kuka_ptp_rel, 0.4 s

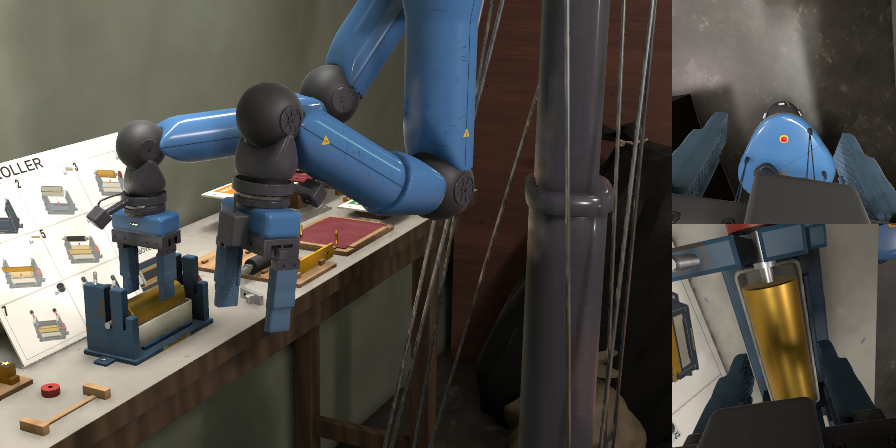R joints -35 30 58 0 -88 146, 515 86 83, 0 0 -100, -93 36 0, 58. L joints 52 -8 128 1 -112 -6, 277 457 195, 10 10 -99, 71 -70 0, 94. Torso joints 828. Camera 38 1598 624, 12 -96 -27, -99 -12 0

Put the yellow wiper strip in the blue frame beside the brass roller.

R: PTP_REL {A1 1.67, A2 -10.45, A3 25.84, A4 0.03, A5 -15.23, A6 -1.70}
R: GRIP(38.3)
L: PTP_REL {A1 -0.04, A2 -0.07, A3 0.13, A4 -0.02, A5 -0.03, A6 0.03}
